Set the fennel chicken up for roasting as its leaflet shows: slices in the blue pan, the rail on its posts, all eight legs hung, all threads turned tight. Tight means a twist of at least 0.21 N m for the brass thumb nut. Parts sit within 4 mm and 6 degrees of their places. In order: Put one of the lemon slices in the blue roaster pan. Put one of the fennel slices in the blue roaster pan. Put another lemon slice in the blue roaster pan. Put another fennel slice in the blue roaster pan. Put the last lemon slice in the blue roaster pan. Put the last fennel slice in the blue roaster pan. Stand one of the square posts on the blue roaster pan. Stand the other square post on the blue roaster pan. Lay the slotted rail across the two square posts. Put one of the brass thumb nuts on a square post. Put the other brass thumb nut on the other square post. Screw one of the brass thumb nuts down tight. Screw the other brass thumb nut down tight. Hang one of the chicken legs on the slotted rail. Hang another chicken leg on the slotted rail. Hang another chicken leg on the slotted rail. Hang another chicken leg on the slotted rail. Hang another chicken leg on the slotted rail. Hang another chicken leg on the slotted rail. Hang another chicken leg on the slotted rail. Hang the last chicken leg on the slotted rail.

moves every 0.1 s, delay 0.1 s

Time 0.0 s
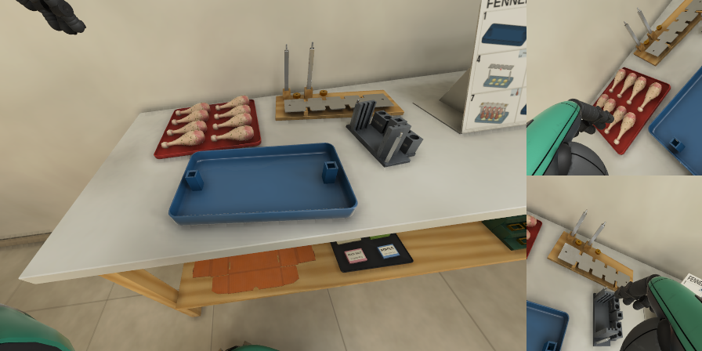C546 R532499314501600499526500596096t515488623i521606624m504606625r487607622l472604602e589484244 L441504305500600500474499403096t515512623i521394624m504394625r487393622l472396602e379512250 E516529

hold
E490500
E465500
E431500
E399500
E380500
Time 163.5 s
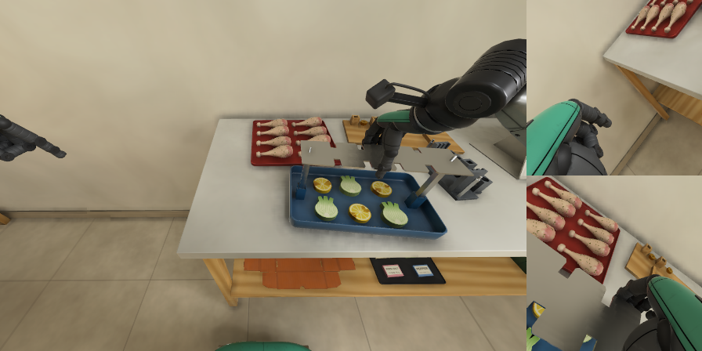C545 R563567329500600499510501600078t515502625i521597625m504592626r488596621l473594608e619558256 L404554304500600501466501406061t515503624i515399625m506456574r490460566l479461559e378522200 E500534

R500491499t500499500i500502500m500503500r500503500l500502499 L545466498505499498500t500494500i500506500
R500482500t500495500i500505500m500507500r500505500l500506497 L546465498505499498500t500494500i500505500
R498473504t500490499i500506499m500511500r500507500l500507497 L545466498506500497500t500494500i500506500
R494469510500499500500t500490498m500510499r500505500l499507497 L546467498506500497500t500494500i500506500
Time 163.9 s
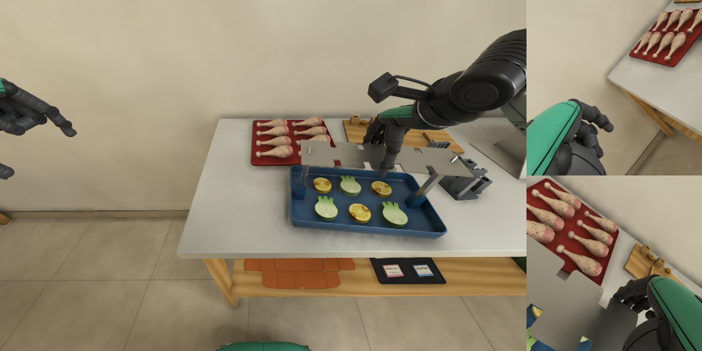C545 R563564329500600499510501599086t515498625i521601625m504597626r488600621l473594607e618557257 L422541304502600509467509406050t515497624i515407625m506456574r490460566l479461559e377523205 E500534

R487469521500497500500t500494499i499500500m500505500l499507497 L547470498506500497500t500495500i500505500
R482472531500495500500t500498500i500501500m499500500l499504498e480482534 L550473499505500498500t500495500i500506500
R479474537500494500500i500501500m500498500e479478532 L552479500505500498500t500496500i500506500e505523581
R481476536501495500500m500499500 L554485500505499497500t500496500i500505500e515515581
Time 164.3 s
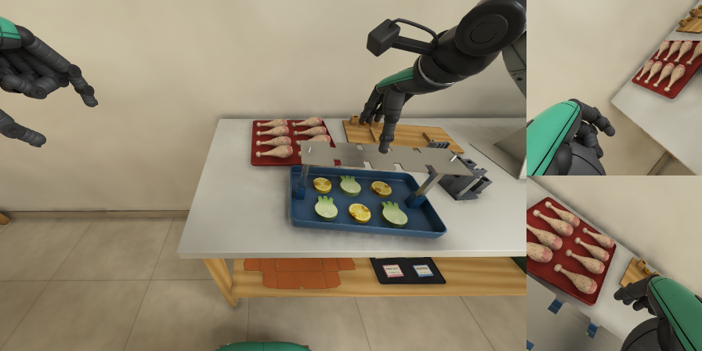C545 R559552337500600499506501600096t515489623i521603625m504606625r488605621l473602604e611553269 L441528303505598517468518407040t515490624i515414625m506456574r490460566l479461559e374529226 E500534

R484480528501496501500 L557491498506499498500t500497500i500505500
R489486518501497501500 L558496497506500498500t500497500i500505500
R495492509 L559498497506500498500t500497500i500505500
L558500498505500498500t500496500i500505500
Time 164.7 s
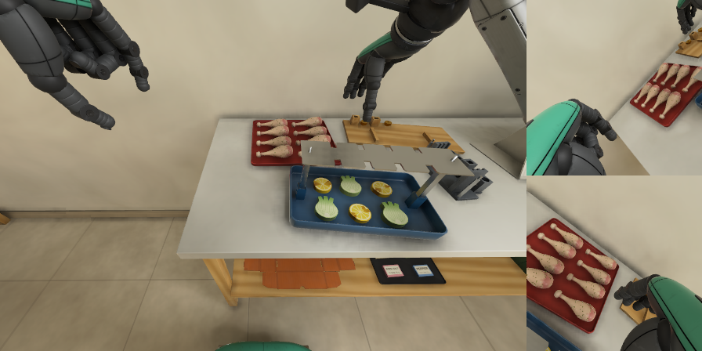C545 R552544348500600499500501600096t515489623i521604625m504605625r488605621l472603603e603546279 L464524303508596526470527409032t515486624i515421625m506456574r490460566l479461559e383532257 E500534

R500500500501500500500 L558501498506500498500t500496500i500505500
R500500500 L557502498506499498500t500496500i500505500
R500500500 L553506498506499498500t500496500i500505500
L535506498t500496500i500505500
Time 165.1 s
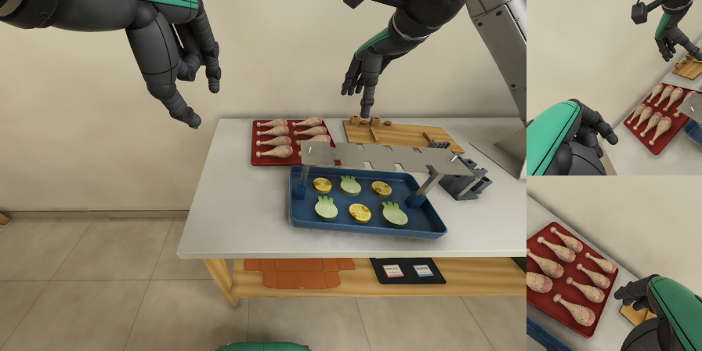C545 R552543349500600500500500600096t515489623i521604625m504605625r488605621l472603603e602546280 L488524303511594533471535411025t515482624i515427625m506457574r490460566l479461559e400527278 E500534

L514503499t500496500i500505500
Lt500496500i500505500
Lt500496500i500505500
Lt500496500i500505500
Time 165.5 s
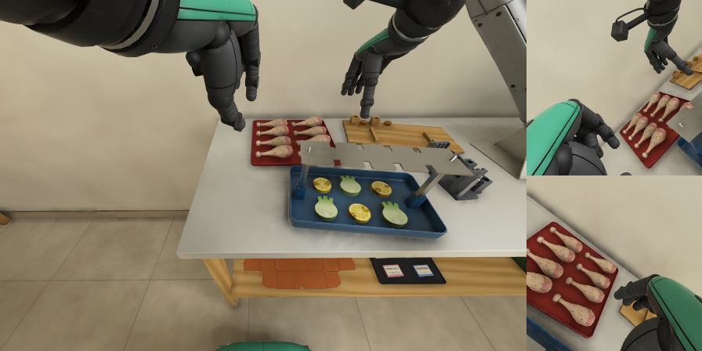C545 R552543349500600500500500600096t515489623i521604625m504605625r488605621l472603603e602546279 L497525303511592536472538412017t515477624i515433625m506457574r490460566l479461559e408525283 E500534

Lt500496500i500505500
Lt500496500i500505500
R501500500 Lt500496500i500505500
R501500500 Lt500495500i501505500
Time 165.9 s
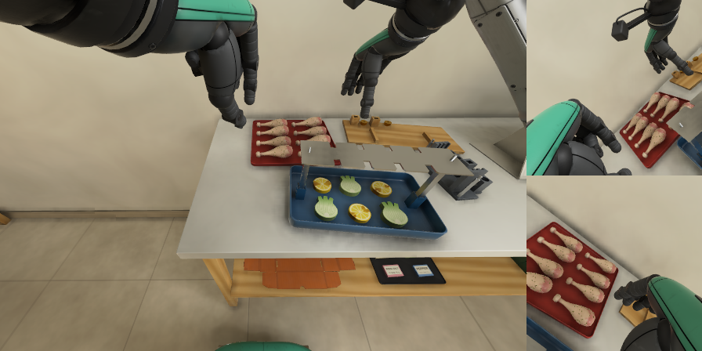C545 R552543349500600500500500600096t515489623i521604625m504605625r488605621l472603603e602546279 L497526303512592536472538412010t515472624i516438626m506457574r490460566l479461559e408525283 E500534

L500500500501500500500t500495500
Lt500495500i500502500
Lt500495500
R500499500 Lt500498499i500503499
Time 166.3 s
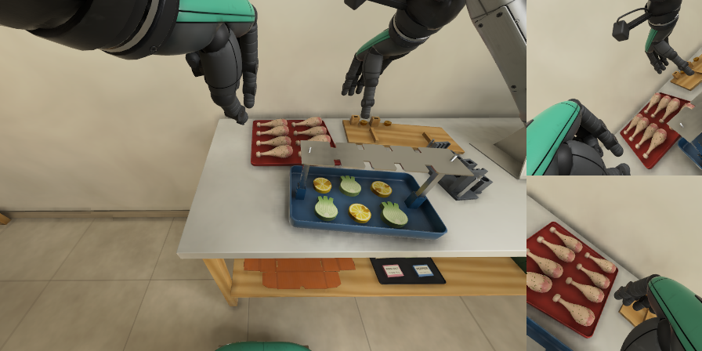C545 R552543349500600500500500600096t515489623i521604625m504605625r488605621l472603603e602546279 L497526303512592537472539412002t515467624i516443626m506457574r490460566l479461559e408525283 E500534

L505503501t500498500i500501500
L513508504501500500500
L523515507502500499500i500499500e517501509
L530520510502499499500e522502512
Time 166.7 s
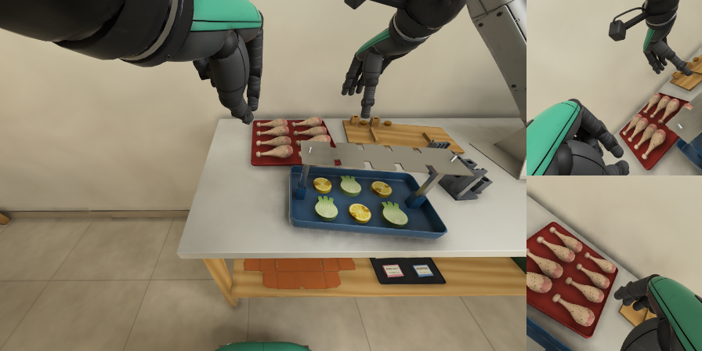C545 R552543349500600500500500600096t515489623i521604625m504605625r488605621l472603603e602546279 L498527303512592537472539412000t516464624i516445625m506457574r490460566l479461559e410526284 E500534

L535523511503499499500e527504514
L536524511503499499500e529504513
L536524511503499499500
L535524511504499499500
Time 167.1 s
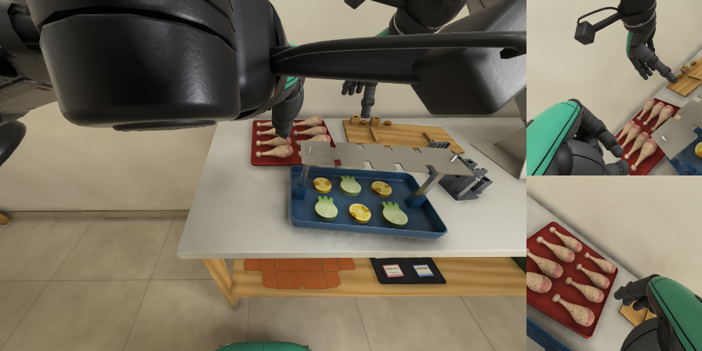C545 R552543349500600500500500600096t515489623i521604625m504605625r488605621l472603603e602546279 L510535308512591540473542413000t516463624i516444625m506457574r490460566l479461559e420527290 E500534

L534526509504499498500
L533529506504500498500
L530533502505500498500e526510506
L527536498506500498500e525511504
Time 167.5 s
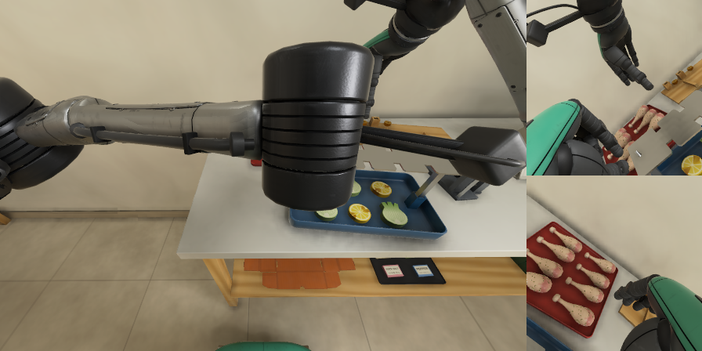C545 R552543349500600500500500600096t515489623i521604625m504605625r488605621l472603603e602546279 L526547312513588545475547415000t516463624i516444625m506457574r490460566l479461559e432530294 E500534

L525537495506500498500e525513503
L524536494506500498500e526515502
L523537495505500498500e525516501
L521536496505500499500e524516500
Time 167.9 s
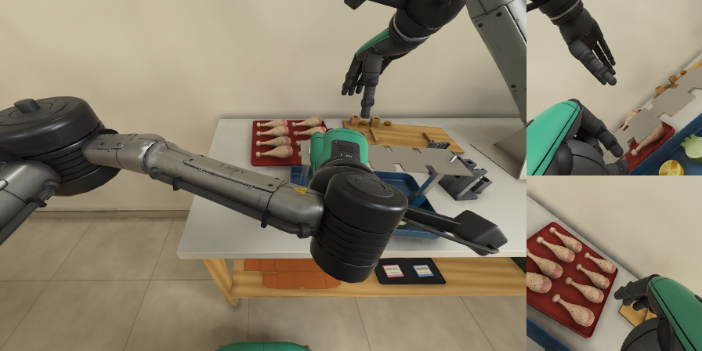C545 R552543349500600500500500600096t515489623i521604625m504605625r488605621l472603603e602546280 L537562311515584552477554419000t516463624i516444625m506457574r490460566l479461559e443535295 E500534

L518534498504500499500e521514499
L515531500503500499500e516514498
L512528503503500499500e513513498
L511527503503500499500e510512498
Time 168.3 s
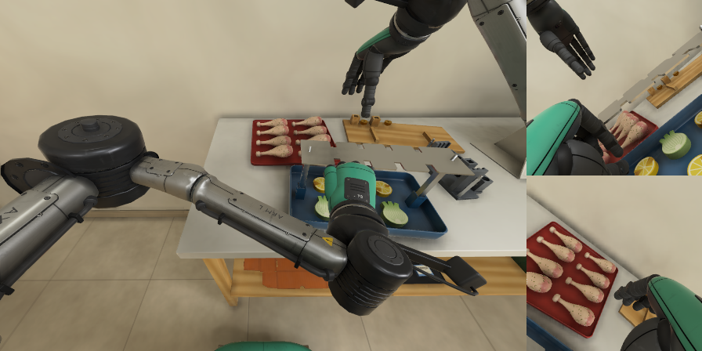C545 R552543349500600500500500600096t515489623i521604625m504605625r488605621l472603603e602546279 L544574310516581557478559422000t516463624i516444625m506457574r490460566l479461559e452541295 E500534

L509527506e510512497
L510524509502500499500e507514497
L509521512e503520496
L507517514e499523495
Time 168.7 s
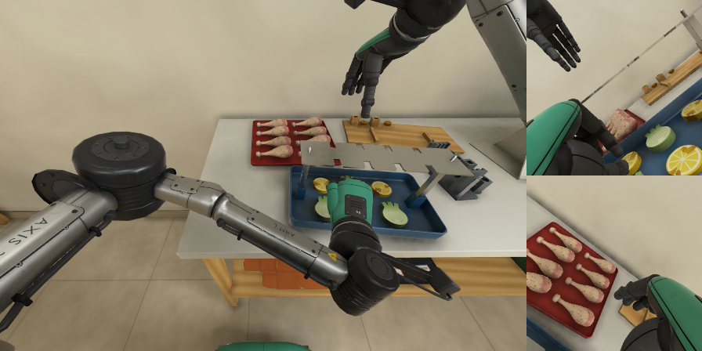C545 R552543349500600500500500600096t515489623i521604625m504605625r488605621l472603603e602546279 L549586313517578560478562425000t516463624i516444625m506457574r490460566l479461559e456547293 E500534

L506511516e497521495
L505509517e497516496
L505508518
L505507519
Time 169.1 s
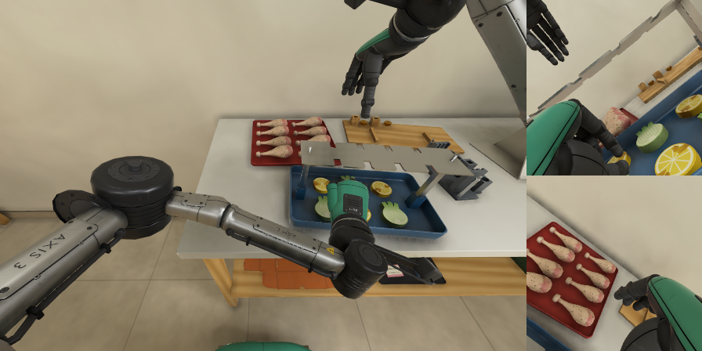C545 R552543349500600500500500600096t515489623i521604625m504605625r488605621l472603603e602546279 L552592320517578560478562425000t516463624i516444625m506457574r490460566l479461559e456555292 E500534

L505506519
L504505519e499510497
L503504520e498512496
L502504520
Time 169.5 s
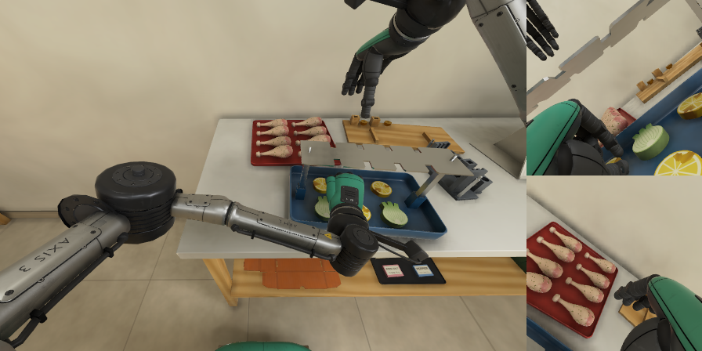C545 R552543349500600500500500600096t515489623i521604625m504605625r488605621l472603603e602546279 L554595328517578560479562425000t516463624i516444625m506457574r490460566l479461559e457557291 E500534

L503501521
L503502520e500508497
L502502520e499514495
L501502519e499516494
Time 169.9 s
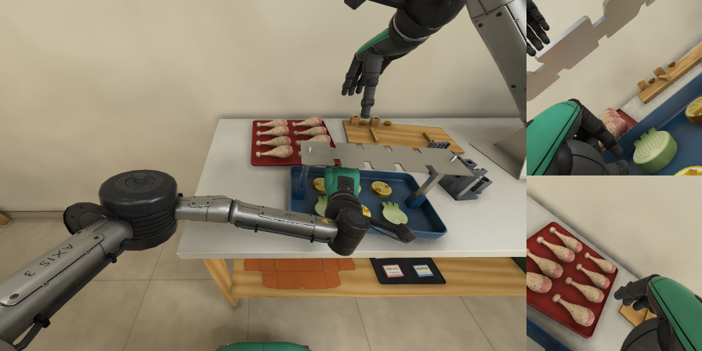C545 R552543349500600500500500600096t515489623i521604625m504605625r488605621l472603603e602546279 L556596336517578560478562425000t516463624i516444625m506457574r490460566l479461559e457560290 E500534

L501501514e500511495
L501500506
hold
hold
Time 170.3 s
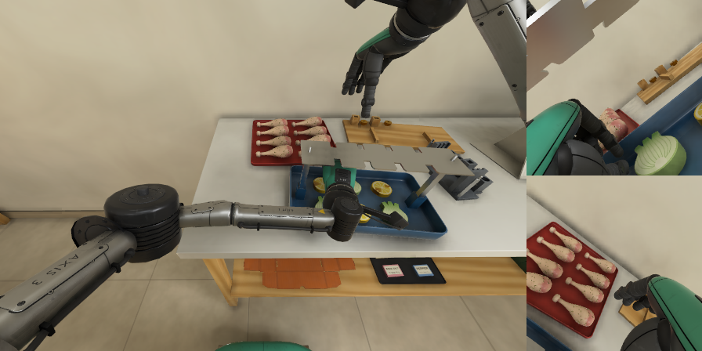C545 R552543349500600500500500600096t515489623i521604625m504605625r488605621l472603603e602546279 L556597342517578560478562425000t516463624i516444625m506457574r490460566l479461559e457565288 E500534

L499500500
L499502501
L499506501e499507497
L500509500e500511494
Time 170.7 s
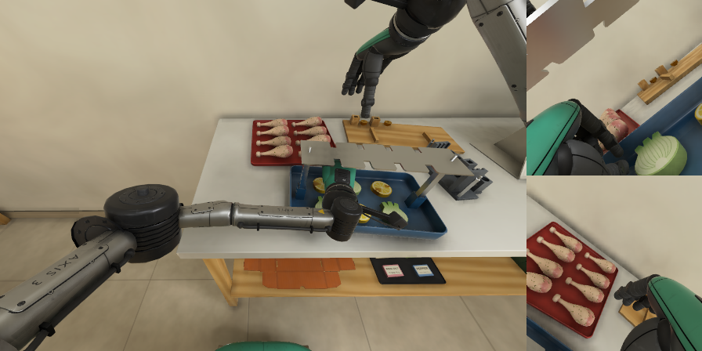C545 R552543349500600500500500600096t515489623i521604625m504605625r488605621l472603603e602546279 L556597342517578560478563425000t516463624i516444625m506457574r490460566l479461559e457565288 E500534

L501508500e501512494
L503505499e502508495
L503503499
L504500500
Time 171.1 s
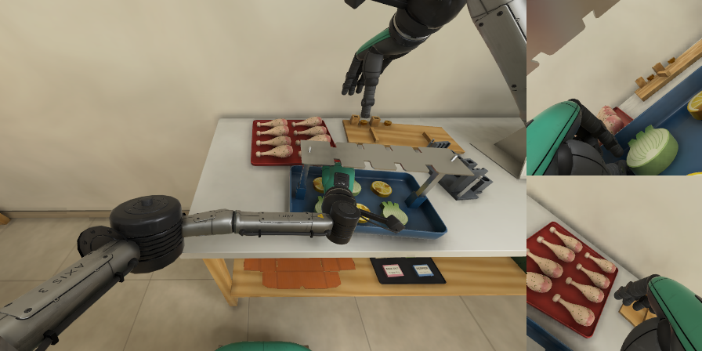C545 R552543349500600500500500600096t515489623i521604625m504605625r488605621l472603603e602546279 L557600342517578560478562425000t516463624i516444625m506457574r490460566l479461559e457569286 E500534

L504500500
L503500499
hold
hold
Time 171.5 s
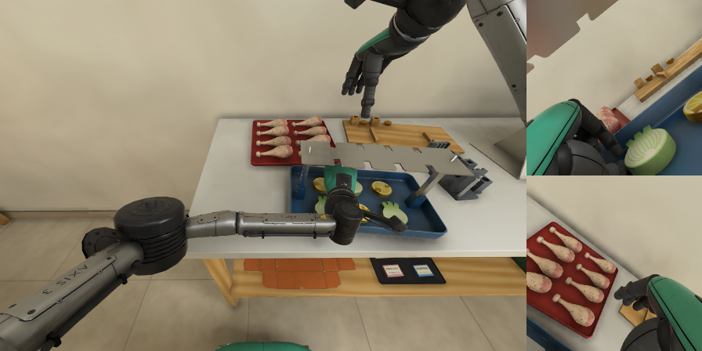C545 R552543349500600500500500600096t515489623i521604625m504605625r488605621l472603603e602546279 L558601342517578560479563425000t515463624i516444625m506457574r490460566l479461559e459569285 E500534

L500499500
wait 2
L498496498
L495492495
L494491488
L495493481501500500500
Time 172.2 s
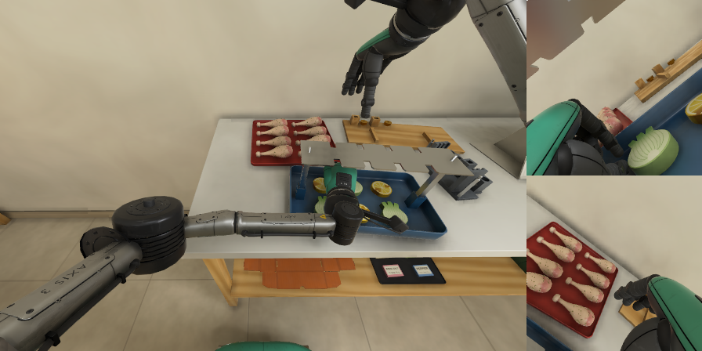C545 R552543349500600500500500600096t515489623i521604625m504605625r488605621l472603603e602546279 L557599341517578560479563425000t515463624i516444625m506457574r490460566l479461559e458569285 E500534

L496495476
L496497475e495502500
L495498475
L495497475
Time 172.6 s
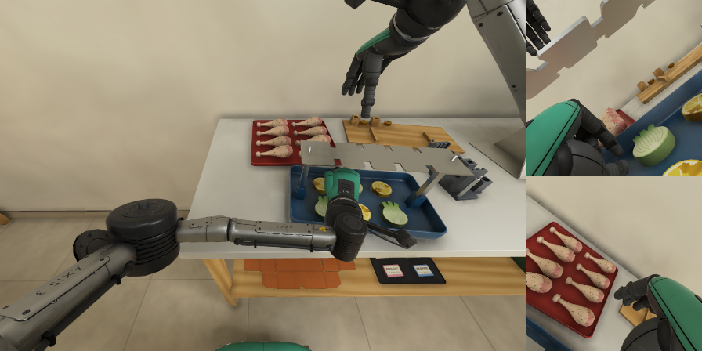C545 R552543349500600500500500600096t515489623i521604625m504605625r488605621l472603603e602546279 L555597332518577561479563426000t515463624i516444625m506457574r490460566l479461559e455570285 E500534

L494493472
L493490469
L491485468e495500500
L489481471499500501500e495496502
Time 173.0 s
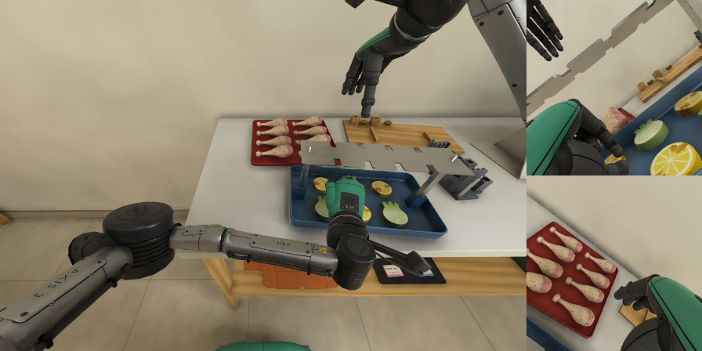C545 R552543349500600500500500600096t515489623i521604625m504605625r488605621l472603603e602546279 L553594321518577561479563426000t515463624i516444625m506457574r490460566l479461559e453572284 E500534

L487471477498500501500e495493504
L485462483497500501500e494491506
L484455489496500502500e494488508
L483452495494500502500e495485508
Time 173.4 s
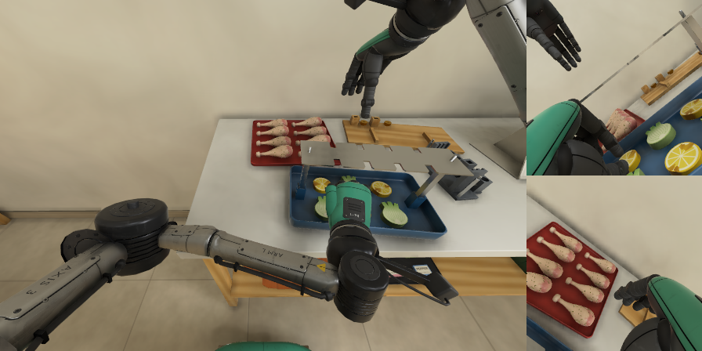C545 R552543349500600500500500600096t515489623i521604625m504605625r488605621l472603603e602546279 L548583311518579559478561424000t515463624i516444625m506457574r490460566l479461559e451570286 E500534

L481451500492500503500e496484508
L480451503490500503500e497484508
L478453508488500504500e498484507
L476457515487500504500e493477509
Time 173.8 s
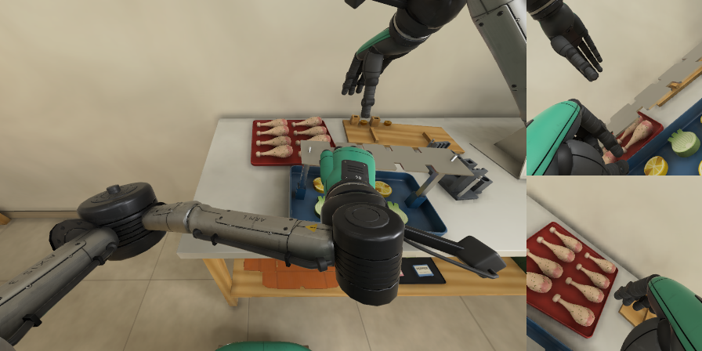C545 R552543349500600500500500600096t515489623i521604625m504605625r488605621l472603603e602546279 L540564310515585550476552418000t515463624i516444625m506457574r490460566l479461559e449564289 E500534

L474472528489500503500e477469510
L472486540491499502500e463464509
L471496549492499502500e460471504
L471500551493500501500e468487498
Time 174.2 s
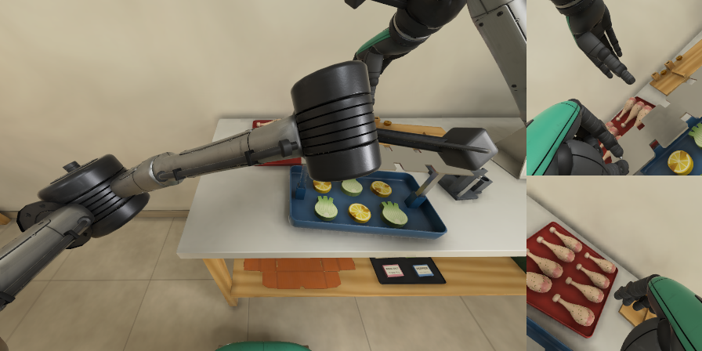C545 R552543349500600500500500600096t515489623i521604625m504605625r488605621l472603603e602546279 L529553320510593536474537411000t515463624i516444625m506457574r490460566l479461559e440553293 E500534

L472503551494500501500e476496496
L473504550494500502500
L473503550494499502500
L473504551494499501500
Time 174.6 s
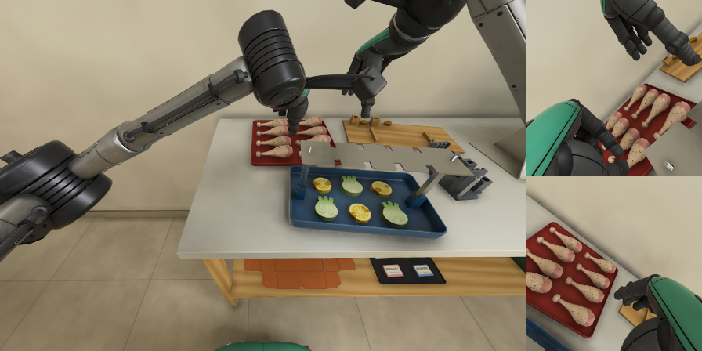C545 R552543349500600500500500600096t515489623i521604625m504605625r488605621l472603603e602546279 L518554340507596526473527407000t515463624i516444625m506457574r490460566l479461559e430548292 E500534

L472507551494500501500
L473510550494500502500
L474516548494499502500
L476522546495499502500e506496502
